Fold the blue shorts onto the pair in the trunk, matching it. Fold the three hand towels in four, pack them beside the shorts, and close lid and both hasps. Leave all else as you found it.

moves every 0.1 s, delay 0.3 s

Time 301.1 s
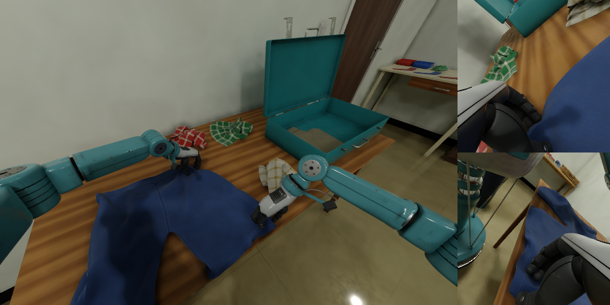C539 R531621313500600500405500470028t515525624i521568625m504568625e600572272 L461621370499600501439500421030t515477624i521433626m504432625e401561296 E509540

Rt500505500i500495500m500495500 Lt501494500i500506500m500505500
Rt500505500i500495500m500495500 Lt501494500i500506500m500505500
R501503500t500505500i500494500m500494500 Lt501494500i500506500m500505500
Rt500505500i500494500m500494500 Lt500493500i500507500m500505500
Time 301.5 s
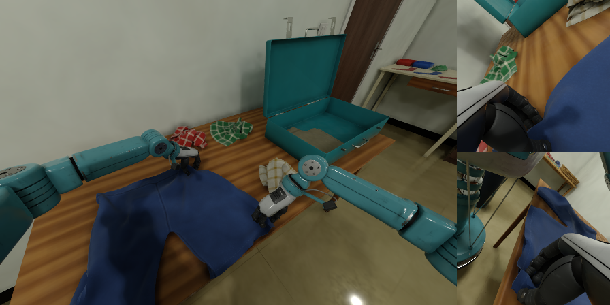C539 R531621313499600500405500470018t515530625i521563625m504563625e600572272 L461621370499600501439500421023t514475624i521438626m504437625e401561296 E509540

Rt500506499i500493499m500494499 Lt500493500i500507500m500505500
Rt500507499i500492499m500493499 Lt500493500i500507499m500505500
Rt500507499i500495499m500493499 Lt500492499i500507498m500505500
Rt501502499i500498499 Lt501497499m500505500
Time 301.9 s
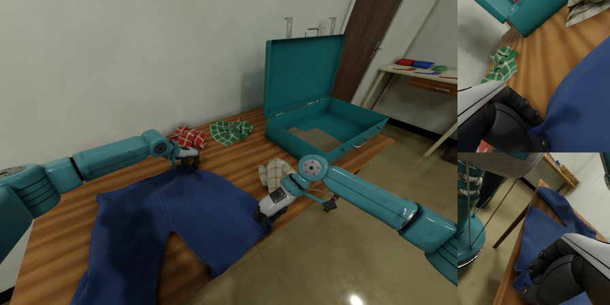C539 R530621313499600500405500470010t515534625i521559626m504559626e600572272 L461621370499600501439500421013t515472625i521445626m504443625e401561296 E509540

Rt501503499i500496499m500498499 L500504500m500506500
Rt502515495i499489496m501495497 Lt501490497i499505498m500502498
Rt503526490i498482493m501491495 Lt502478494i498512495m500504497
R502503500t504532485i498478489m501489494 Lt504468488i498518491m501506495
